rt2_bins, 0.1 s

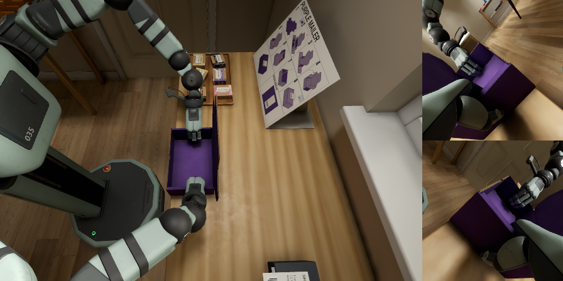R 508 -132 794, 1 2 -100, 6 100 2, 4, tips 12 30 104, 17 46 104, 3 48 103, -10 48 101. L 504 78 811, -1 -5 -100, -1 100 -5, 3, tips 12 -33 103, 16 -48 105, 5 -49 104, -10 -50 101. Base. Camera 556 -310 1476, 2 48 -88, 100 -5 0

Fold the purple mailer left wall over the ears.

0 128 128 128 128 128 128 253 127 128 128 128 128 127 128 127 127 128 128 128 128 128 128 128 128 128 255 128 128 128 128 128 128 128 128 128 128 128 128 140 143 126
